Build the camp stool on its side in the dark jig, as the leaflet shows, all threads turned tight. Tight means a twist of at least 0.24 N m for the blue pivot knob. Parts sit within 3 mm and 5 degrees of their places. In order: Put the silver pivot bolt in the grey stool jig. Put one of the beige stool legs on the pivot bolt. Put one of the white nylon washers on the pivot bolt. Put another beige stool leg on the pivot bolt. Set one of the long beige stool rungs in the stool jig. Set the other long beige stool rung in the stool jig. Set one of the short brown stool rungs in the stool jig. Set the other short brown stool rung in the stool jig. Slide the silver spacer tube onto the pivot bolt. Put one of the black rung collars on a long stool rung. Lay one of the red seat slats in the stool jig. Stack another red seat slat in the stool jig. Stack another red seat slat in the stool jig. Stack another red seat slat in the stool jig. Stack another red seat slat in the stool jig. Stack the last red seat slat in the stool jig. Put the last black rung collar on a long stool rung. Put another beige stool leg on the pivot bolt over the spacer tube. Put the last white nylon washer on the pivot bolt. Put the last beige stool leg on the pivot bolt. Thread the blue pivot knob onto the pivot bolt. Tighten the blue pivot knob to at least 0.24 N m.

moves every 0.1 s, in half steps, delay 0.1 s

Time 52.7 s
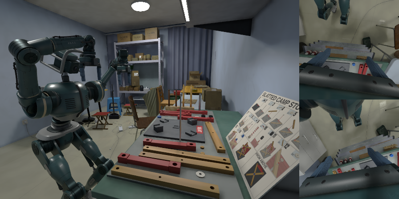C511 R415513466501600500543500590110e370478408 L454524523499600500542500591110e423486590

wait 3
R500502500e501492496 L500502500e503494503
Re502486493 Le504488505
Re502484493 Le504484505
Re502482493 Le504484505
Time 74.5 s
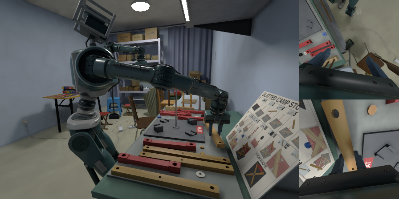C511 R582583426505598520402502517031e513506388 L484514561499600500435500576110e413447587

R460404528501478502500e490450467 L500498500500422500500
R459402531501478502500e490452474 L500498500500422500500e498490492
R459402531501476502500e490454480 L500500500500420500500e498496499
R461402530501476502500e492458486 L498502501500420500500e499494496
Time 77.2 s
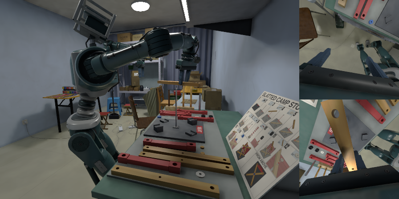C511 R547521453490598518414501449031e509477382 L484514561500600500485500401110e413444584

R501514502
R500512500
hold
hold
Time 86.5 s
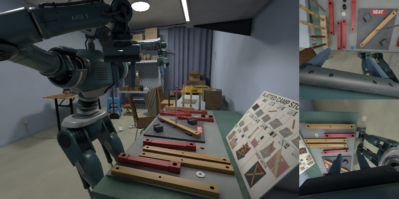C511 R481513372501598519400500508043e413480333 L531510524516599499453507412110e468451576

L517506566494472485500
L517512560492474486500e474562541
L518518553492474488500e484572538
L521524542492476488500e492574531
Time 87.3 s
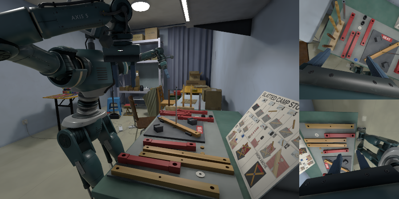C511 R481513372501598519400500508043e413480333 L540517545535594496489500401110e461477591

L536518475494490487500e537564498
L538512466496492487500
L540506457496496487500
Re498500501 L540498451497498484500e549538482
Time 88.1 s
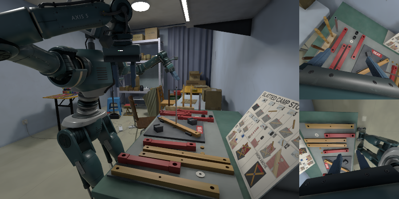C511 R481513372501598519400500508043e413480333 L555519529554584494497495400110e479497586

L525472451501502483500e537498477
L520470455504502484500e535496477
L515472460504502484500e529494479
L513474467502502487500e525492480
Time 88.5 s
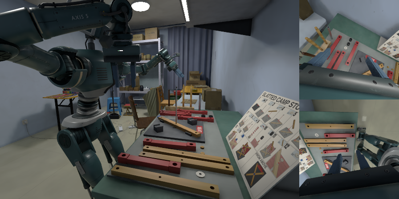C511 R481513372501598519400500508043e413480333 L561514518563577495495498400110e488497580

L511478474501500489500e520490484
L509484481502500493500e514492490
L504490486501502496500
L500496494
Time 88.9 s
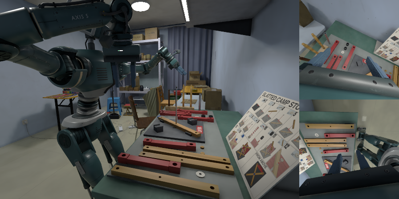C511 R481513372501598519400500508043e413480333 L563509512569572496495500400110e492495576

L499500498499500498500
hold
hold
hold
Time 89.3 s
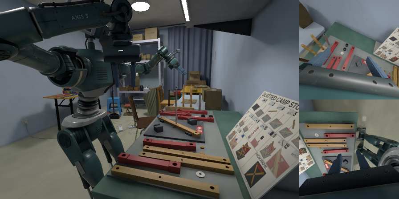C511 R481513372501598519400499508043e413480333 L563508511570571496494500400110e492495576

L504508501500500500460
L507518502500500500460
L514534504500500500460
L520550505500500500460
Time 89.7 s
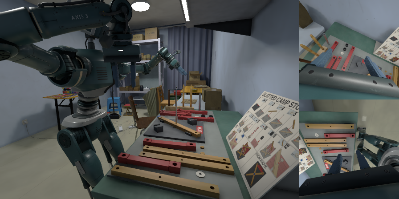C511 R481513372501598519400500508043e413480333 L564510512570571496494500400096e492496576

L526572505500500500461
L533586507
L536594510
L538598510
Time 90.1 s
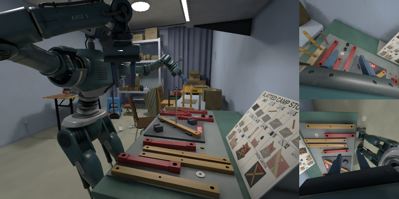C511 R481513372501598519400500508043e413480333 L569524513570571496494500400060e491500577

L538600508
L538600508
L538598508e511526486
L538598508e514522483
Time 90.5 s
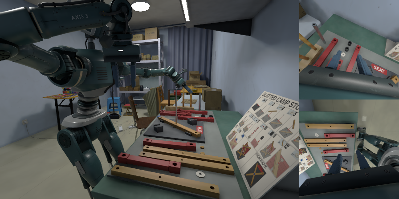C511 R481513372501598519400500508043e413480333 L577546515570571496494500400048e492506575

L538598508e518530476
L538598508500498500500
L536598508
L534592509
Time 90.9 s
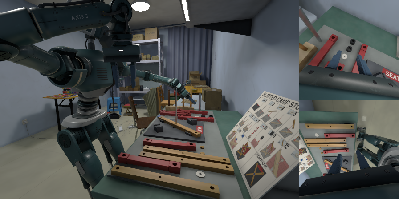C511 R481513372501598519400500508043e413480333 L585567517570571496494500400048e495512571

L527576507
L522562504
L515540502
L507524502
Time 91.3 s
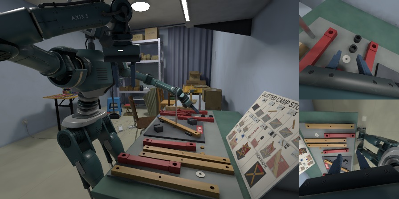C511 R481513372501598519400500508043e413480333 L591584518570571496495500400048e498520565

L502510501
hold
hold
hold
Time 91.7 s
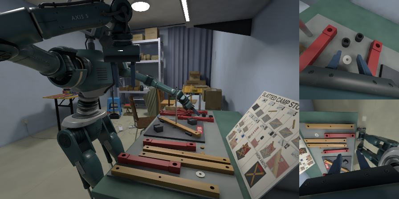C511 R481513372501598519400500508043e413480333 L592587518570571496495500400048e498521563

hold
L498504501
L498508501
L496516501
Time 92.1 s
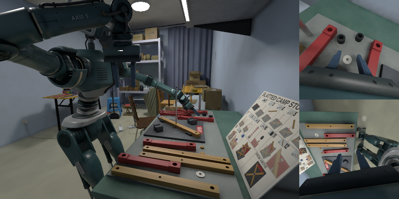C511 R481513372501598519400500508043e413480333 L592588518570571496495500400048e498521563

L497520503501502502500
L498520501
L500512500
L500506500
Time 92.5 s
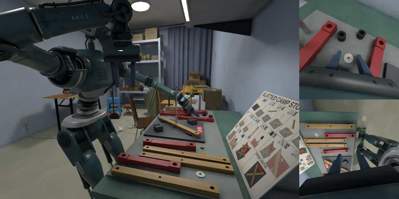C511 R481513372501598519400500508043e413480333 L591591518569572496494500400048e498523563

L500502500
hold
L500500500500500500460
L500500500500500500460
L500500500500500500460
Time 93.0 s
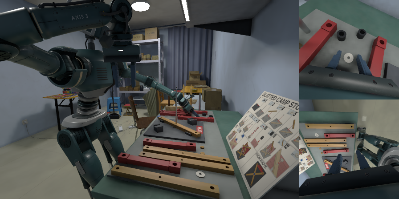C511 R481513372501598519400500508043e413480333 L591592519570572496494500400047e498523562

L500500500500500500462
hold
hold
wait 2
L498492499
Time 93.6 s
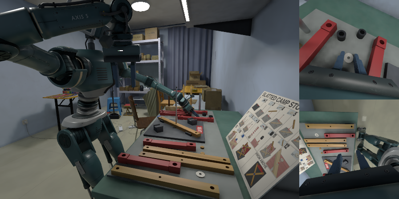C511 R481513372501598519400500508043e413480333 L591592519570572496494500400028e498523562

L494482495
L491464490500498500500e501480510
L484450482
L473436470500496500500
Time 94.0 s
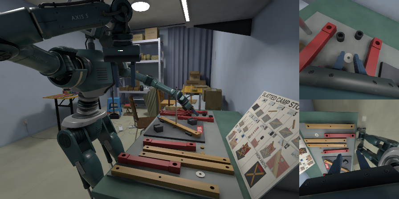C511 R481513372501598519400500508043e413480333 L590586517570572496494500400028e498521564

L461428459500494500500
L457420454500492500500
L454420451500492500500
L454416451500492500500
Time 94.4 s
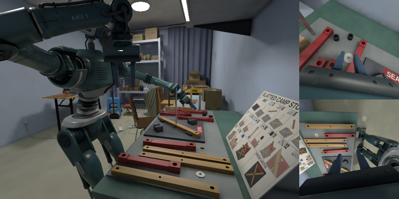C511 R481513372501598519400499508043e413480333 L582571508570571499499500400028e498517566

L454418451501494502500e518478489
L454418449501494502500
L454420449500494500500
L454418449500492500500
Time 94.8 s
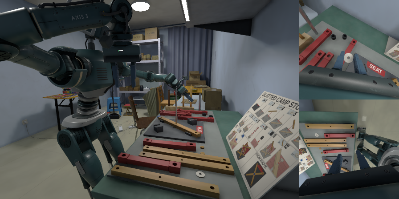C511 R481513372501598519400499508043e413480333 L572553498569572503504500400028e501513564

L454418451500492500500
L454418449500492500500
L451422448500492500500
L447430440500492500500e539462441
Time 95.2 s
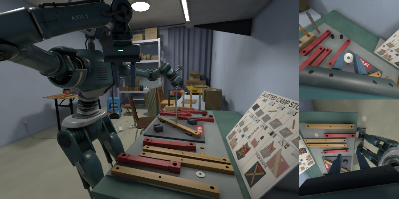C511 R481513372501598519400500508043e413480333 L562536487570572507510500400028e507510557

L442442436501492502500e539444434
L439448434501490502500e536428431
Re500500500 L442456436500490500500e529422429
L451468446500492500500e519432436
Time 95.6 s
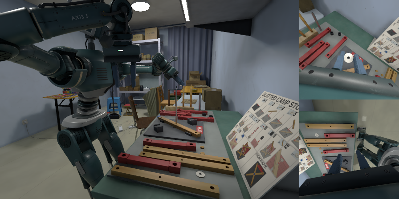C511 R481513372501598519400499508043e413480333 L550523473569572511516500401028e515499543

L458478456500494500500e510438449
L470490469e504458465
L484496482500498500500e502476477
L493498492
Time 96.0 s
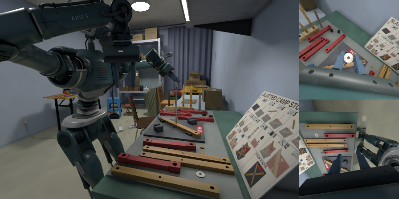C511 R481513372501598519400500508043e413481333 L542519465569571514520500402028e517486532

hold
hold
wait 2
L502508499
L502516499e499492502
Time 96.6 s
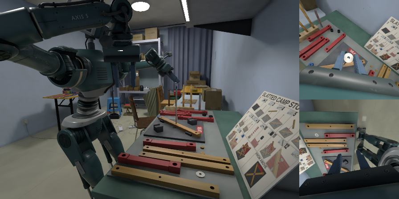C511 R481513372501598519400500508043e413480333 L542519464568572514520500402028e518485530

L502520499e498488501
L499518498e499488502
L499516498e499494498
L500512500e499492502
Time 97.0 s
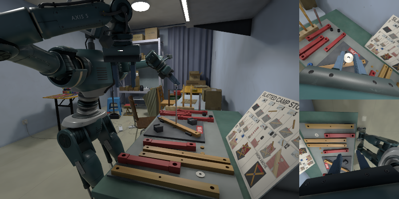C511 R481513372501598519400500508043e413480333 L542523464568572514520500402028e517484530

hold
L500502500
hold
hold
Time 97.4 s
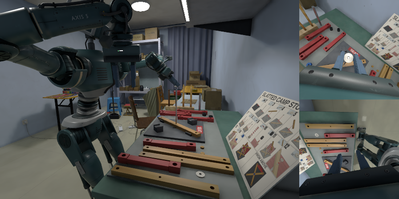C511 R481513372501598519400500508043e413480333 L542524464568572514520500402028e517483530

hold
L500510500
L500522500e499494498
L500540500e499494498
L500558500e502512493
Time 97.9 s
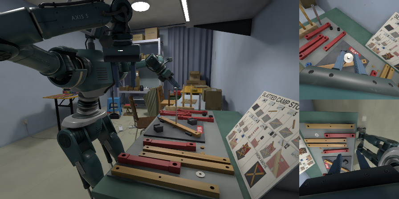C511 R481513372501598519400500508043e413480333 L542527464568571514520500402028e517483530

L500580500e506536492
L500596500e507546494
L500604500e505552488
L500604500e504554486
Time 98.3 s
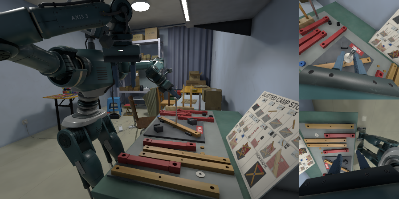C511 R481513372501598519400499508043e413480333 L542545464568572514520500402028e518488529

L498604501e502552485
L498604501
L500598500
L500588500
